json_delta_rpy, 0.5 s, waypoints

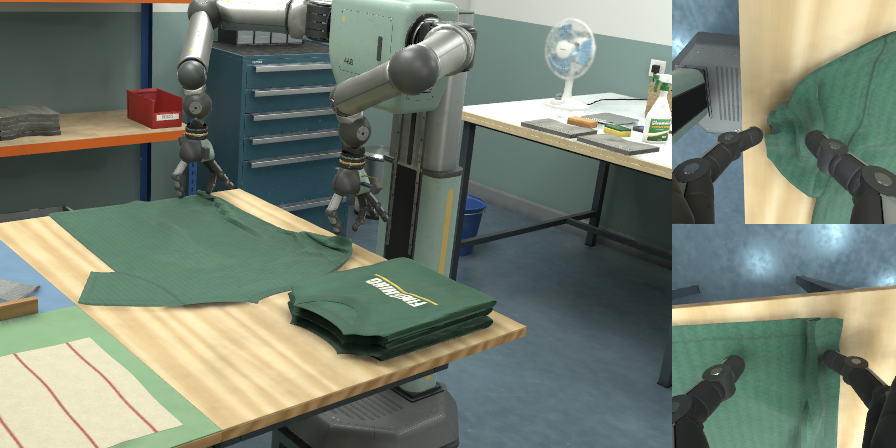R 420 -315 31, -1 -1 -100, -100 0 1, 66, tips 0 -43 145, 23 101 130, 0 40 146, -23 99 133. L 292 170 60, 0 1 -100, 100 1 0, 35, tips 0 27 145, 23 -103 129, 0 -26 147, -23 -102 129. Base. Camera 1603 1670 733, -61 -72 -32, -78 63 8

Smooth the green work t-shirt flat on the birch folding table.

{"right": {"position": {"x": 0.0, "y": -0.4, "z": -9.5}, "thumb": {"thumb_x": 0.0, "thumb_y": 1.1, "thumb_z": -0.1}, "index": {"index_x": 0.0, "index_y": 2.0, "index_z": -2.0}, "middle": {"middle_x": 0.0, "middle_y": 1.0, "middle_z": 0.0}, "ring": {"ring_x": 0.0, "ring_y": 4.4, "ring_z": -4.3}}, "left": {"position": {"x": 0.1, "y": 0.1, "z": -0.1}, "thumb": {"thumb_x": 0.0, "thumb_y": -0.1, "thumb_z": 0.1}, "index": {"index_x": 0.0, "index_y": 0.1, "index_z": -0.8}, "middle": {"middle_x": 0.0, "middle_y": -0.4, "middle_z": 0.1}, "ring": {"ring_x": 0.0, "ring_y": -1.0, "ring_z": 0.1}}}
